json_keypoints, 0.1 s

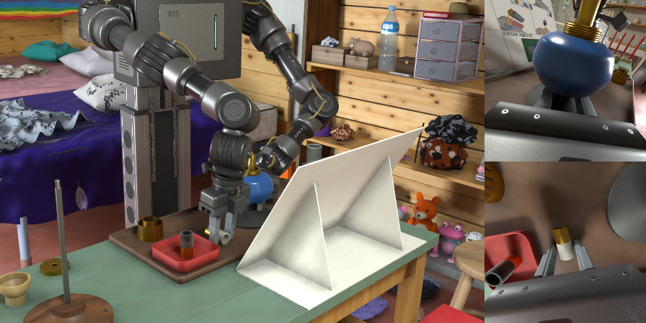R 637 -227 21, -12 -2 -99, -19 98 0, 35. L 563 -94 42, 70 -71 -14, -71 -70 0, 36. Camera 1628 -883 592, -77 55 -32, 58 82 2
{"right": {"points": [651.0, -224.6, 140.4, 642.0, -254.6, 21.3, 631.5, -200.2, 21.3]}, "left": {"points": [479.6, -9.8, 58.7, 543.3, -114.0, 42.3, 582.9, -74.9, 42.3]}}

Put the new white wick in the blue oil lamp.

{"right": {"points": [651.2, -223.6, 140.2, 640.9, -247.4, 21.2, 632.8, -205.7, 21.1]}, "left": {"points": [480.5, -9.7, 60.3, 548.5, -109.1, 42.0, 578.6, -79.6, 41.8]}}
